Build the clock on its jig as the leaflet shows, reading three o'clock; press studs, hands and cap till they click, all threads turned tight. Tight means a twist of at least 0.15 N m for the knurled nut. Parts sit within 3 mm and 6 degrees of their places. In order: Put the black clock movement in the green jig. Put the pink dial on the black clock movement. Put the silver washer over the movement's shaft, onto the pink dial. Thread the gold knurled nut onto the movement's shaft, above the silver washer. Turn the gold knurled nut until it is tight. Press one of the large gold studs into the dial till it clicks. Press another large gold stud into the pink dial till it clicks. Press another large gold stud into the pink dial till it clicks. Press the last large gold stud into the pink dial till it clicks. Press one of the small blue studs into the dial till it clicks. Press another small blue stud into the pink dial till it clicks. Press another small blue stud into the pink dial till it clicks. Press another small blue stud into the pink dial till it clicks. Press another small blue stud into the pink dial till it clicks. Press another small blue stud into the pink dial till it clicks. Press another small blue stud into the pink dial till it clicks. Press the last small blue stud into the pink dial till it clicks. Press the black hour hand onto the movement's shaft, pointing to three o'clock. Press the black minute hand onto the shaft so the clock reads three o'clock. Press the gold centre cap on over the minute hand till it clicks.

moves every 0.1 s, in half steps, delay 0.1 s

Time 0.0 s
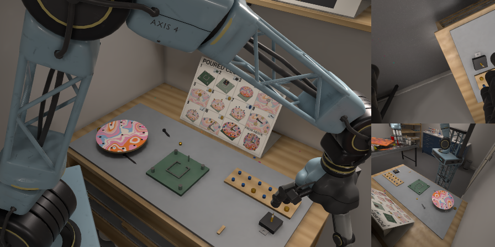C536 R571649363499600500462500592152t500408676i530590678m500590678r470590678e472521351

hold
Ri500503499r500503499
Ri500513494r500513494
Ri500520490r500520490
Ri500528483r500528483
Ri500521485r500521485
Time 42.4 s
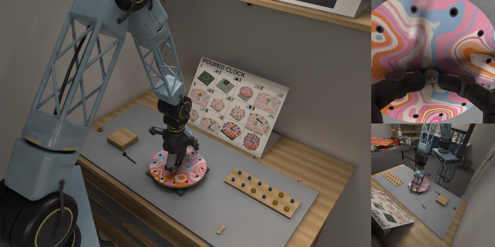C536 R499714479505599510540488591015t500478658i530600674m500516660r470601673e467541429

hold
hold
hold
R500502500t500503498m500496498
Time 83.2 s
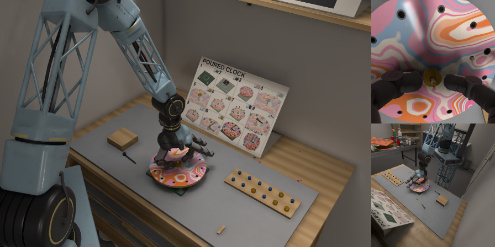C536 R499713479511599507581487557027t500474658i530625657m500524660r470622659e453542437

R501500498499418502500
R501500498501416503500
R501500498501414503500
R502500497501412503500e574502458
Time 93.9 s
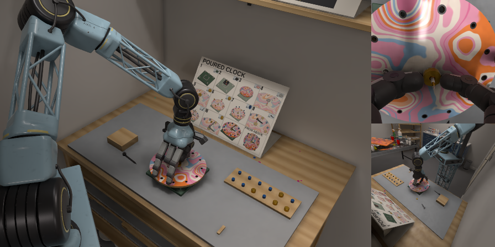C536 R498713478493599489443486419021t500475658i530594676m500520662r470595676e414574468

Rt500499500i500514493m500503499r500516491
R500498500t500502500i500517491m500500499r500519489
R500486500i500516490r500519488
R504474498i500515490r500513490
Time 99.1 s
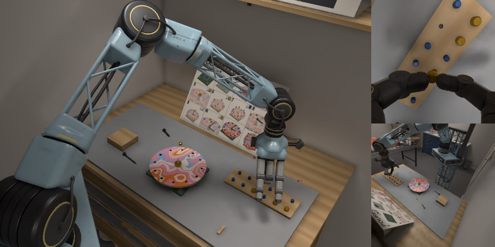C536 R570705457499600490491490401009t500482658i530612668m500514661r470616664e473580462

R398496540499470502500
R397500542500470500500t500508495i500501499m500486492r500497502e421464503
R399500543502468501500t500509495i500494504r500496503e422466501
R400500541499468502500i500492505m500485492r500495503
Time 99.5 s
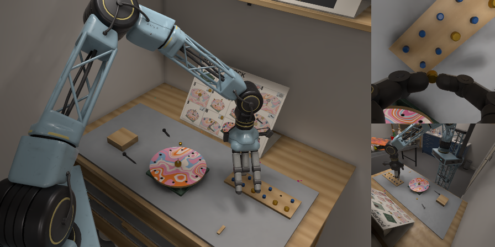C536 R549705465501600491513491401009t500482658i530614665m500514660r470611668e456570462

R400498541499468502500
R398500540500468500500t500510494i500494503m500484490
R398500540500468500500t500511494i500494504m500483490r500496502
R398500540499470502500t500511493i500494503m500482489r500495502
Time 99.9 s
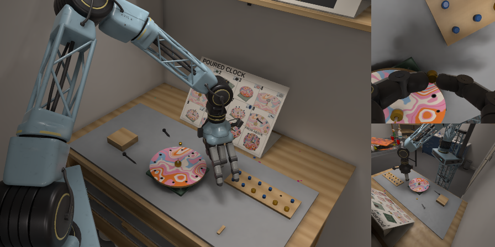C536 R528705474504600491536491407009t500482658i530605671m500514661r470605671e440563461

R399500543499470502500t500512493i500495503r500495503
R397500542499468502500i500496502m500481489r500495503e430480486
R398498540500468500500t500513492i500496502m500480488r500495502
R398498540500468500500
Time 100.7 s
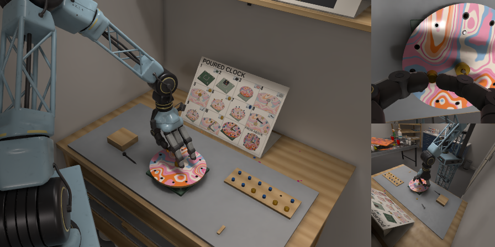C536 R487706490507599492573489432009t500482659i530596676m500514661r470596676e413555454

R471528512
R492522504499496502500
hold
R499498497502500501500
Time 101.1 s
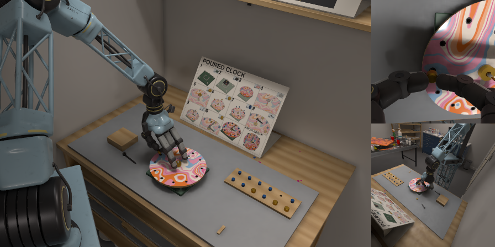C536 R481711493508599492577489437009t500482659i530596676m500514661r470595676e409557455

R501498498
hold
hold
R503502499
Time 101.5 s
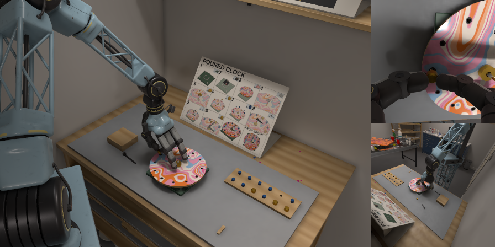C536 R481710493507599493577490437009t500482659i530596676m500514661r470595676e410557455

R504504501
R504510501
R500510500
R498506499
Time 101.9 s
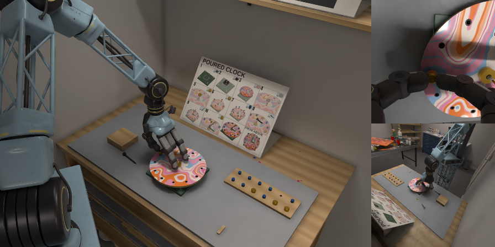C536 R482712493507599492577490437009t500482659i530596676m500514661r470595676e411557456

R500502500
hold
R500500500
hold
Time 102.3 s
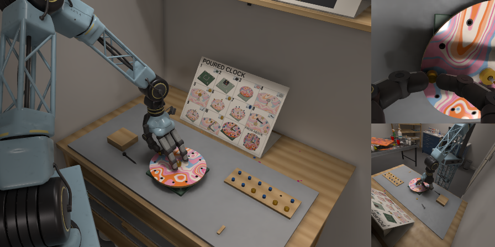C536 R482712493507599493577490437009t500482659i530596676m500514661r470595676e411558456

R500506500
R501512498e494512508
R501516498e495514511
R501520498e499514512
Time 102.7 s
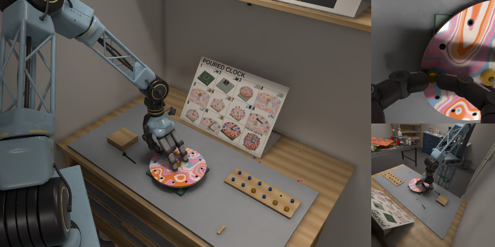C536 R482713493507599493577490437009t500482658i530596676m500514661r470595676e411559457

R501520498e503510509
R501516498e504508505
R501506498e502502501
R501498498500500500500e499498497
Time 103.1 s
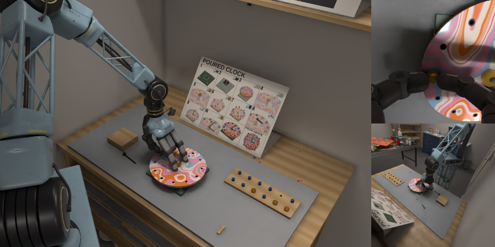C536 R482714493508599493577489437009t500483657i530596676m500515660r470596676e410559457

R501496498e502496497
Re504498498
hold
hold
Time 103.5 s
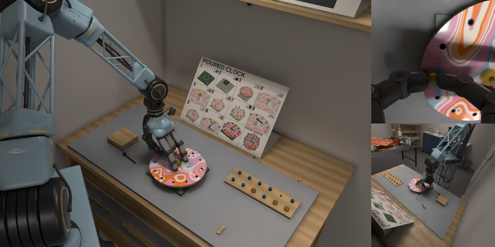C536 R482713493508599493577490437009t500482658i530596676m500514661r470596676e410559457

Rt500506497m500489494
Rt500500499m500499500
Rt500499500m500501500
hold
Rt500499500m500502500
Rt500498500m500502500
Rt500495500i500502499m500505500r500502499
Rt500497500i500515492m500505499r500515492
Ri500517491m500503499r500520488
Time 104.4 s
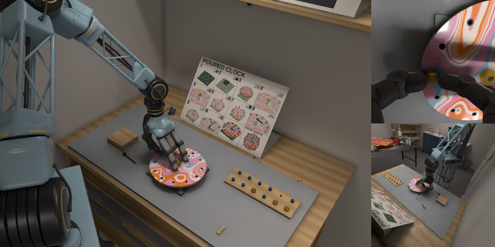C536 R482713493508599493577490437016t500479658i530597676m500518661r470597676e410559457

Ri500519487r500520487
R500492500i500513490r500514490
R500478500i500511491r500510492
R511464495500496500500i500508494
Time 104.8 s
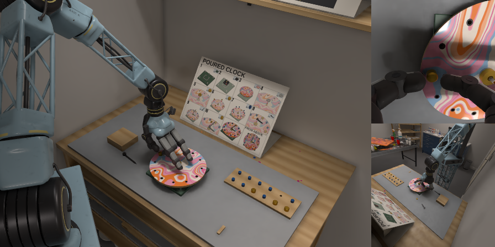C536 R482712493508599493577489437019t500478658i530618662m500520660r470620661e410558457

R529456486500488500500
R554462474500478500500r500504497
R579476461501470503500
R595490455501464503500r500502498
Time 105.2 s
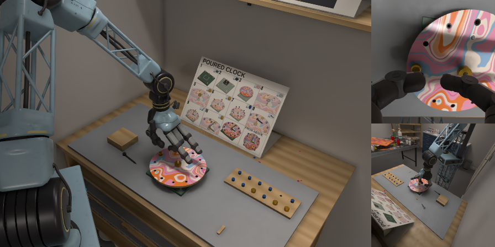C536 R490704489508599494583490446019t500478658i530624657m500520660r470623659e414553452

R601496454501460503500r500501499
R599498453500460500500i500500499
R599498453500460500500
R600500452501460498500i500501499e588492480
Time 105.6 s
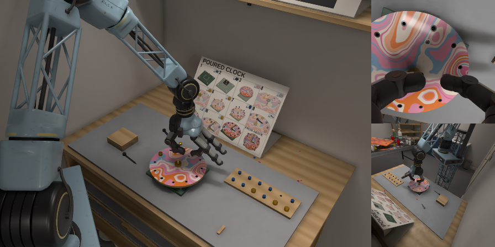C536 R510704480508600496595491471019t500478658i530623658m500520660r470625657e433548448

R600500452500462500500
R597498452500462500500
R600498451501462498500
R600500452501460498500
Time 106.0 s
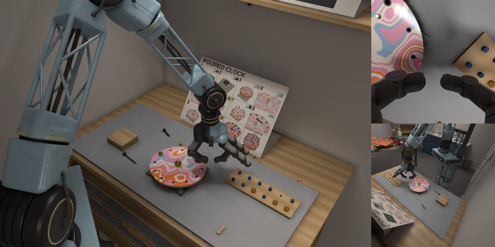C536 R530704470508600499600492500019t500478658i530625657m500520660r470625657e452547444

R599500453501460498500
R599504453501460498500
R597512452501462498500
R589528456501466498500
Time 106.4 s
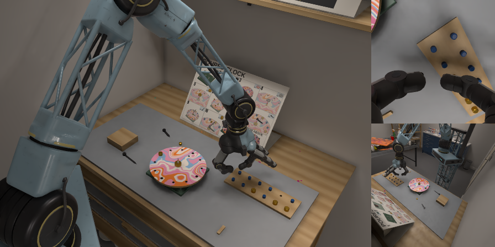C536 R551704461509600502595491529019t500478658i530625657m500520660r470625657e471547435

R574546465501472498500
R550552476501480498500
R526546486501490498500e540530501
R508530496501496498500
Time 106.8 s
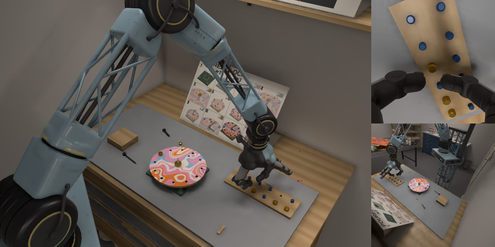C536 R564713454508600503588491546019t500478658i530625657m500520660r470625657e488554430

R500514500
hold
hold
hold
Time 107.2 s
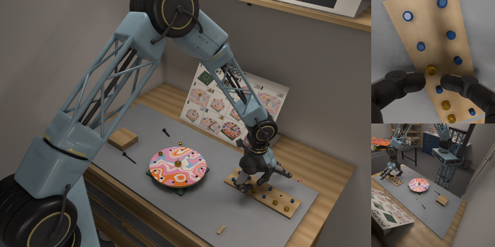C536 R565716454509600504588490547019t500478658i530625657m500520660r470625657e490556431

R498510499
R498520499
R498524499
R499520502
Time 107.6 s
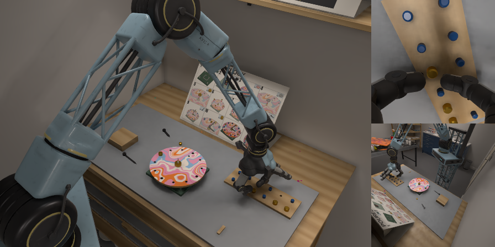C536 R565719454509600504588490546019t500478658i530625657m500520660r470625657e491557431

hold
hold
hold
hold
Rt500502500m500498500
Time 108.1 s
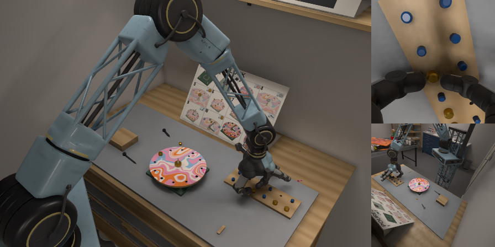C536 R565721454509600504588490546019t500478658i530625657m500520660r470625657e493559432

Rt500505500m500495500
Rm500495500
Rt500504500m500495500
Rt500504500m500495500
Rt500499500m500499499
Rt500503497i500497503m500492495r500497503
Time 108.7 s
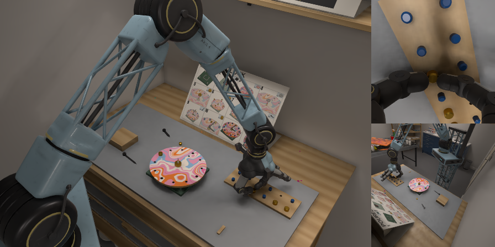C536 R565721454509600504588490546009t500482658i530625657m500515661r470625657e492558432

Rt500507495i500493506m500486491r500493506
R499498497t500511493i500493506m500481489r500493506
R499486497i500492506m500482489r500492506
R498470499t500512493i500492506m500481489r500492506
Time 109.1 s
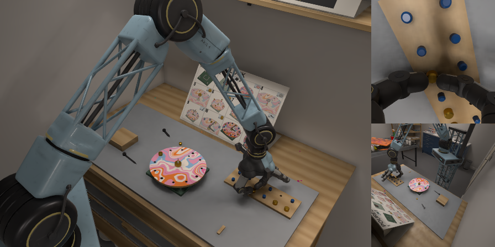C536 R565721454509600504588490546009t500482658i530619662m500514660r470619662e492558432

R487450501i500492506r500492506
R469438503500496500500i500492505r500492505
R442440504500492500500t500513492i500492505r500492505
R418454508500488500500i500492505r500493504
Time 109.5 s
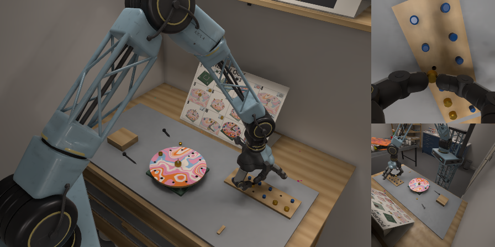C536 R562712454509600504588490547009t500482659i530610669m500514660r470610669e487552429

R401472511499486502500i500492505r500492504
R394484511499486502500
R392494510499486502500i500497501r500494503
R392498510499484502500r500494503e445472496
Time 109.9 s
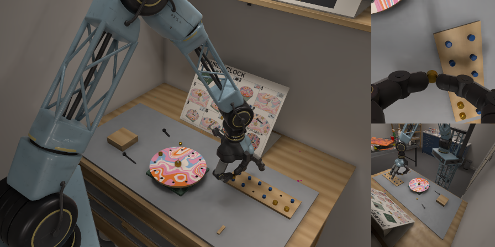C536 R543705456509599505583490555009t500482659i530601674m500514660r470600674e475542425

R391500511499484502500i500499500
R391500511499484502500i500497501
R392500510499484502500i500496502
R392500510500486500500
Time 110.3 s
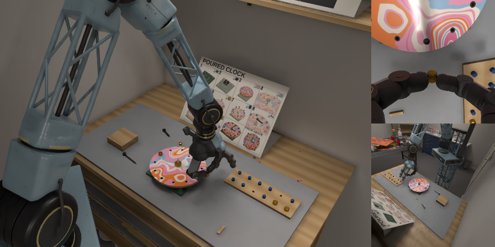C536 R520704458508600506576490564009t500482659i530598675m500514660r470595676e463536424

R391500511500486500500
R392502510499484502500
R400508510499486502500
R411514507501488503500
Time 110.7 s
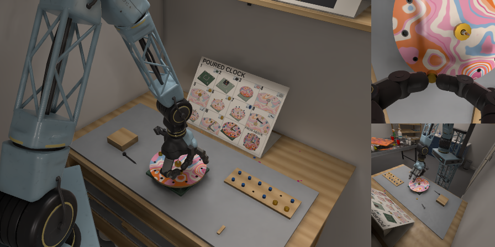C536 R498705460508599507568490572009t500482659i530595676m500514660r470595676e453532423

R438524506501492503500
R469528503500494500500
R490522501
hold
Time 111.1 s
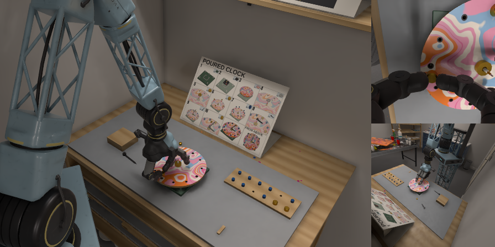C536 R485709461507600507564490577009t500482659i530595676m500514660r470595676e449533426

hold
hold
R500500500
hold
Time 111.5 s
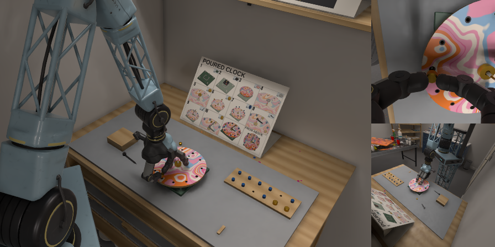C536 R484710461507600507563490577009t500482659i530595676m500514660r470595676e450533426

R500500500i500499500m500482490
R499504502
R498508503
R499510502
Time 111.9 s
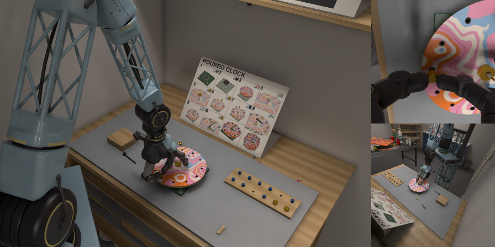C536 R484711462507600507563490577009t500482659i530594676m500514660r470595676e450533426

R500510500
hold
hold
R498500499
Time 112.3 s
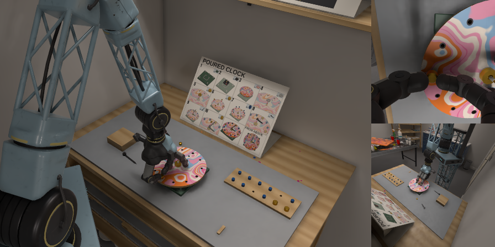C536 R484712462507600507563490577009t500482659i530594676m500514660r470595676e451535428

hold
hold
hold
R500506500
R502514501
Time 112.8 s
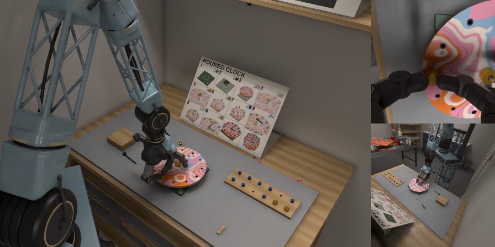C536 R484712462507600507563490577009t500482659i530594676m500514660r470595676e451535428

R502518501
R502520501
Rt500511494m500480488
R500516500
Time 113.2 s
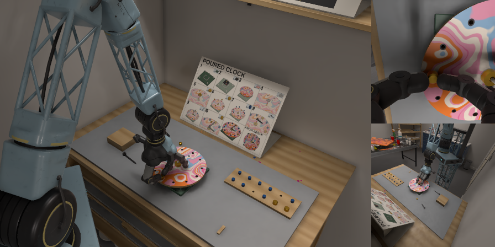C536 R484714462507599507563490577009t500483657i530594676m500515660r470595676e453536429

R500506500
R500496500
R500496500
R500496500
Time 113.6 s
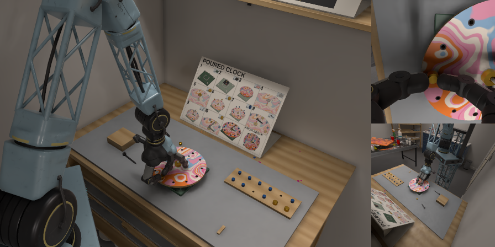C536 R484713462507599507563490577009t500483657i530595676m500515661r470595676e452535429

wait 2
Rt500509496m500484491
Rt500503498m500494497
Rt500499500m500501500
hold
Rt500499500m500502500
Rt500498500m500502500
